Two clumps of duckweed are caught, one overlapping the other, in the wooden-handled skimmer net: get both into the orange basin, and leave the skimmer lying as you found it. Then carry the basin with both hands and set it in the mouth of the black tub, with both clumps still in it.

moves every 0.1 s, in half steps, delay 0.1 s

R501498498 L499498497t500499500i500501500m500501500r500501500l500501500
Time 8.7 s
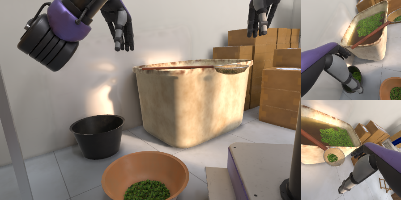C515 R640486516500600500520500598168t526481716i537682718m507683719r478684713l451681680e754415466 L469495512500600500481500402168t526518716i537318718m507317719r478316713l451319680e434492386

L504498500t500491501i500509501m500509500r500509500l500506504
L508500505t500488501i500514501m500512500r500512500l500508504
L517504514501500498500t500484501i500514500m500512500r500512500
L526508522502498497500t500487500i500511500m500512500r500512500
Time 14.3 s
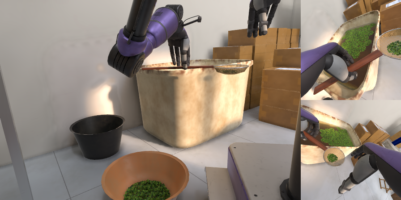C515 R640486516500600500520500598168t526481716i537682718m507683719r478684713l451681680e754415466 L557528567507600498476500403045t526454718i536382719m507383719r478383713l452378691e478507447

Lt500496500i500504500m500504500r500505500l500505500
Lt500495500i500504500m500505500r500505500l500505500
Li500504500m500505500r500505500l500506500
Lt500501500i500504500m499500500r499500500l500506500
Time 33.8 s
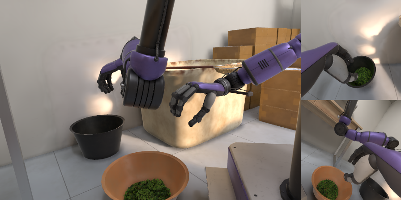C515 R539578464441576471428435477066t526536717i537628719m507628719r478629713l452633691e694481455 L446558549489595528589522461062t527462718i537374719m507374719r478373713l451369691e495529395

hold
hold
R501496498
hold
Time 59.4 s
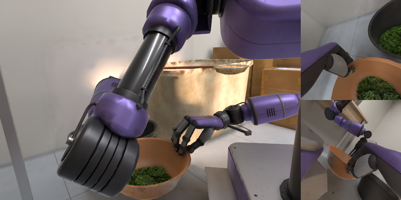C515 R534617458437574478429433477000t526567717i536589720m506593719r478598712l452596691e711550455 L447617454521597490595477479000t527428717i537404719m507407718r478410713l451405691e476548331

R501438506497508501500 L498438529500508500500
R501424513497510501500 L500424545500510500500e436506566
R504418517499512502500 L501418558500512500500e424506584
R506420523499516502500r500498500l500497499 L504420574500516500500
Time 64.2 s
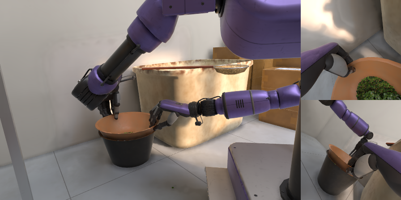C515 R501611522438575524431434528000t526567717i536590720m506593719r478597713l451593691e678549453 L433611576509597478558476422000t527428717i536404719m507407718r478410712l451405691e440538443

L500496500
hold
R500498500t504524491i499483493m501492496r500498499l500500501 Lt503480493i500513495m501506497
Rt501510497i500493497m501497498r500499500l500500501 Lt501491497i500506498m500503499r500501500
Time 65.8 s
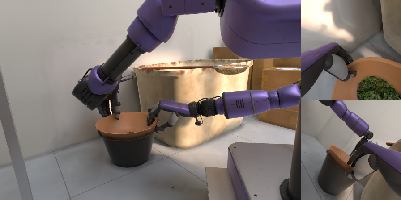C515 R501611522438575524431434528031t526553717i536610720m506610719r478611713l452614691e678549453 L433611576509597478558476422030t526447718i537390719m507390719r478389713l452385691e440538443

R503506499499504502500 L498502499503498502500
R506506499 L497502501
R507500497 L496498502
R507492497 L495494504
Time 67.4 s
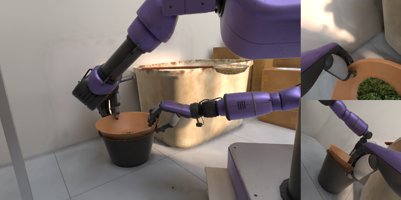C515 R503611521438574525432433530031t526553717i536609719m506610719r478611713l452614691e679551451 L432611577509597479559478422030t526446718i537390719m507390719r478389713l452385691e440538443

hold
R504492498t500493500i501508500m501508500r500507500l500508500 L498490499t500506500i500494501m500493500r500494500l500494500
R509484497t500485500i501516500m501515500r500514500l500515500 L496480502t500515500i500485501m500485500r500485500l500485500
R516472494m500514500r500513500 L494464506t500522500i500478501m500477500r500479500l500480500
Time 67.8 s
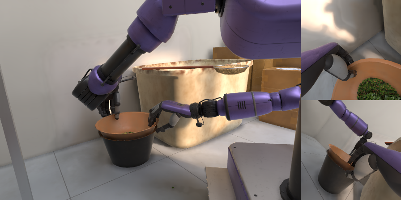C515 R503611521438574525432433530038t526550717i537613719m507614719r478615713l452619691e681551452 L432610578509597479559478422036t526449718i537387719m507387719r478386713l452382691e440538443

R525466490 L496452507503502499500t500526500i500476500m500477500r500478500l500477500
R535460482 L508446503507506504500t500524500i500477500m500476500r500476500l500481500
R544458476 L524448496512510508500
R550466470 L544460483518516512500r500491500l500495500e507530457
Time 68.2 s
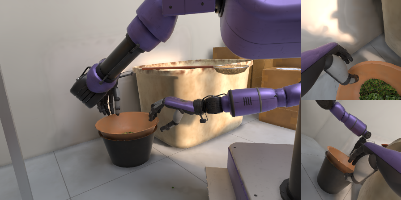C515 R510603519438574526432433530061t526539717i537625719m507625719r478626713l452629691e693547457 L432601579506598483557482420096t526479718i537357720m507357720r478356713l452355691e437535440

R554476468 L558472473524520515500m500498500l500495500e526560434
R555484466 L565482461526520519500e535568420
R552486467 L564486456525520521500e524548418
R553488465 L565486454523520520500
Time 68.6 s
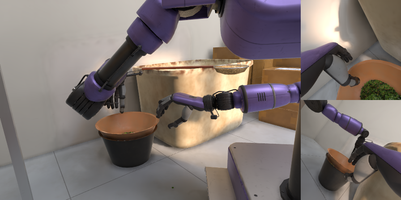C515 R521598512438574526432433530061t526538717i537625719m507625719r478626713l452629691e708546459 L443594574491600503546507411105t526484718i537353720m507352719r478352713l452348691e441547420

R554492464 L567488448521520519500
R560490463e564494496 L572490437523520520500
R561488461e567492496 L573488431524520522500
R566486457e571492493 L577488421526520526500
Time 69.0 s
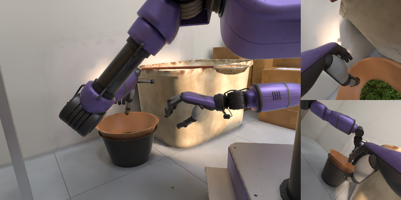C515 R534595504438574526432433530061t526538717i537625719m507625719r478626713l452629691e722546457 L456590564476594526529532410105t526484718i537353720m507352719r478352713l452348691e445552395

R573488454e578490491 L581490412526518529500
R575486453e579490484 L581492405525518528500
R574486455e579488482 L576492404522516529500
R566488457e570488483 L569498404518514528500
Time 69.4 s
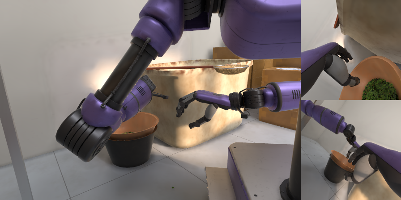C515 R549592495438574526433433530061t526538717i537625719m507625719r478626713l452629691e739545453 L472585547461578549507556417105t526484718i537353720m507352719r478352713l452348691e460557364

R555490462e558488488 L564504408514512526500
R546492470e547486490 L560506415511510524500
R532496480e532488495 L554506420506508523500
R518498488e518490498 L550510423504506524500
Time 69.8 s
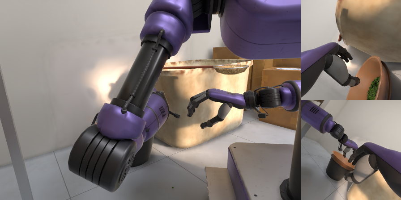C515 R561590488438574526432433530061t526538717i537625719m507625719r478626713l452629691e749544449 L484584529451561562487565425105t526484718i537353720m507352719r478352713l452348691e482556338

R511500490e511492502 L547518423504506524500e525470443
Re506494502 L552526417500508529500e485456452
L556538410494510534500e475452458
L556558413488510537500
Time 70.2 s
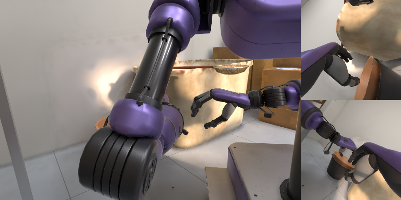C515 R563590486438574525432433530061t526538717i537625719m507625719r478626713l452629691e751543449 L495586512443547567469564429105t526484718i537353720m507352719r478352713l452348691e484546324

L551578426479510539500
L538596448472512536500
L530606472467512533500e528516501
L519616496465512528500e525534521
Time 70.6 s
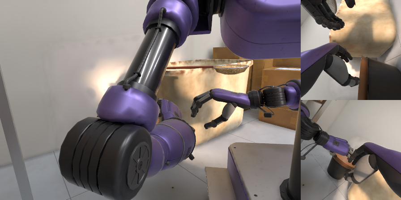C515 R563590486438574525432433530061t526538717i537625719m507625719r478626713l452629691e751543450 L504602499436538567448542426105t526484718i537353720m507352719r478352713l452348691e485544321

L514616516467512522500e528546535
L504614534469510515500e525554547
L501606543471510512500e511554560
L497598546474510507500
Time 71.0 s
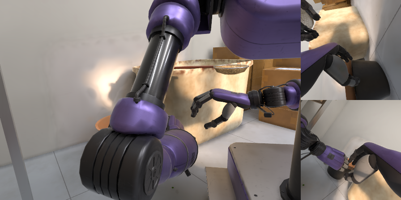C515 R563590486438574525432433530061t526538717i537625719m507625719r478626713l452629691e751543450 L506627504432540562438514423105t526484718i537353720m507352719r478352713l452348691e490554330

L496580543479510503500
L497556531484508499500
L498534518491506496500
L501514506
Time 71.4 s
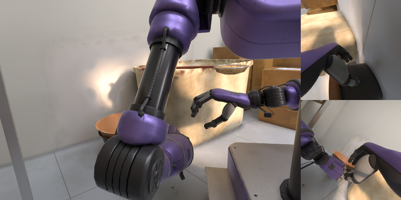C515 R563590486438574525432433530061t526538717i537625719m507625719r478626713l452629691e751543450 L505642512432544559434499425105t526484718i537353720m507352719r478352713l452348691e488561341

L500504500
hold
hold
hold
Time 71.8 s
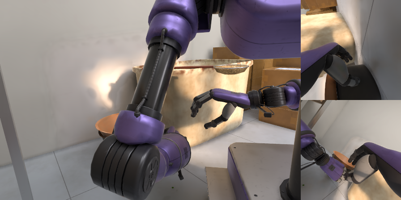C515 R563590486438574525432433530061t526538717i537625719m507625719r478626713l452629691e751543450 L505644512434545560433500426105t526484718i537353720m507352719r478352713l452348691e487560341

hold
hold
hold
hold
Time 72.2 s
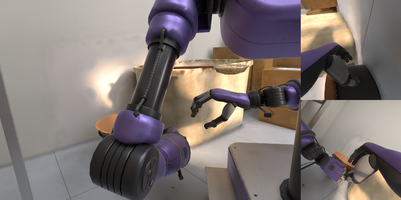C515 R563590486438574525432433530061t526538717i537625719m507625719r478626713l452629691e751543450 L505644512434546560433500426105t526484718i537353720m507352719r478352713l452348691e486560341

hold
hold
hold
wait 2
L496500502
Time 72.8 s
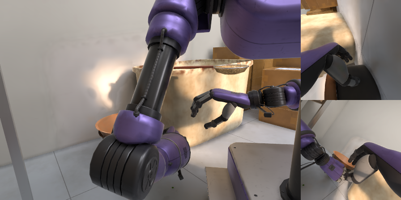C515 R563590486438574525432433530061t526538717i537625719m507625719r478626713l452629691e751543450 L505644512434546560433500426105t526484718i537353720m507352719r478352713l452348691e486560341

L492500505
L485498509
L477498514
L469498518
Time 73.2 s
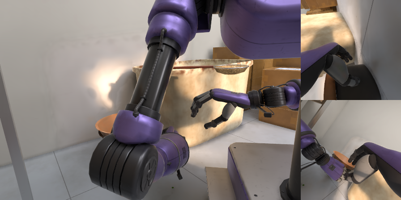C515 R563590486438574525432433530061t526538717i537625719m507625719r478626713l452629691e751543450 L503644514434546560433500426105t526484718i537353720m507352719r478352713l452348691e485560342

L464498519
L461498520e461500532
L460500522e459498533
L450498525e461498534
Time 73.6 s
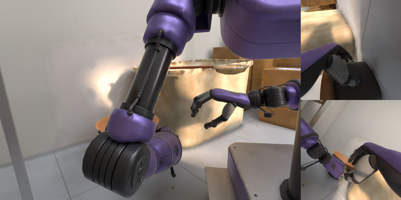C515 R563590486438574525432433530061t526538717i537625719m507625719r478626713l452629691e751543450 L496644518434546560433500426106t527484718i537353720m507352719r478352713l452348691e478560347

L439496532e458496535
L428498534e452494538
L425498535t498499499e452492541
L422498535e452492541
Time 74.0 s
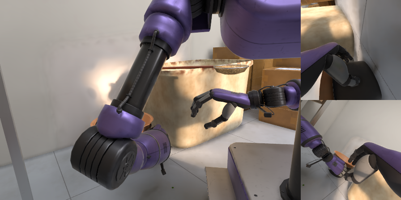C515 R563590486438574525432433530061t526538717i537625719m507625719r478626713l452629691e751543450 L483644524434546560433500426105t527484718i537353720m507352719r478351713l452348691e470558352

L422496535e457492541
L422496535e460492541
L425496535r499502500e461492542
L425498535t498499500e463492543
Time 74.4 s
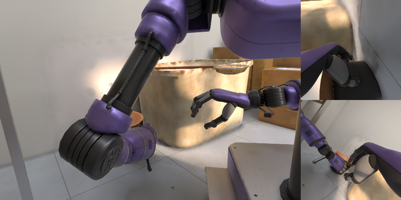C515 R563590486438574525432433530061t526538717i537625719m507625719r478626713l452629691e751543450 L467644532434546560432500426105t527484717i537353720m507352719r478351713l452348691e461555359

L429498533e467494540
L434496531r500502500e473496538
L442498527e474496536
L453498522e482498531
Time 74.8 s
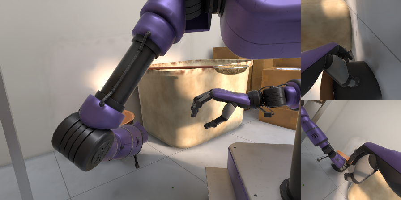C515 R563590486438574525432433530061t526538717i537625719m507625719r478626713l452629691e751543450 L452644539435546560432500426105t526484717i537353720m507352719r478351713l452348691e456554365

L463498517r500502500e485498526
L477498509t500500501e491500521
L487498506e494502517
L493498503t501500501e496504514
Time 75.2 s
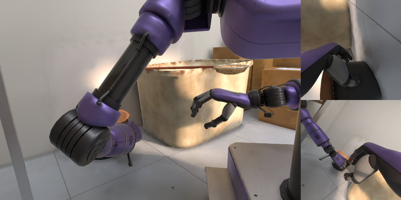C515 R563590486438574525432433530061t526538717i537625719m507625719r478626713l452629691e751543450 L445644542435546560432500426105t525484718i537353720m507352719r478352713l452348691e454553367

Le497502512
Lt501500500e498502511
Lt501497500i500501500m500501500e498502511
Lt500495499i500502499e497502512
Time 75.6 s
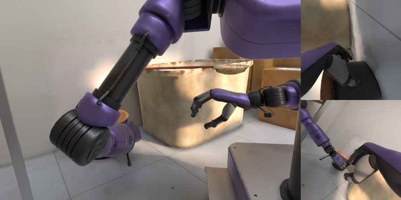C515 R563590486438574525432433530061t526538717i537625719m507625719r478626713l452629691e751543450 L445644543434546560433500426105t526484718i537353720m507352719r478352713l452348691e454553367

Le497500512
L500498500500500500500t500496500m500501500
Lt500498500
L502498497r500500501
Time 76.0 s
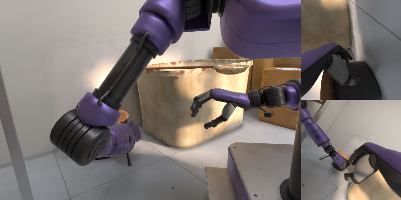C515 R563590486438574525432433530061t526538717i537625719m507625719r478626713l452629691e751542450 L445644543434546560433500426099t527479718i537355719m507353720r478352713l452348691e454553367

L509496494t499501500
L522492488t499505500i500498501r500500499
L540486483t499506500m500499500r500499499
L544484481i500498500
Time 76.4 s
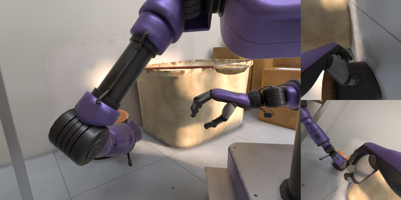C515 R563590486438574525432433530061t526538717i537625719m507625719r478626713l452629691e751543450 L448643541434546560433500426101t526481718i537354720m507354720r478353713l452348691e453552366

L526492486t500502500
hold
hold
hold
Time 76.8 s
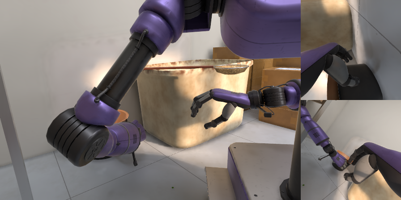C515 R563590486438574525432433530061t526538717i537625719m507625719r478626713l452629691e751543450 L452641539434546560433500426105t526484718i537353719m507353720r478351712l452348691e454552364

hold
hold
hold
hold
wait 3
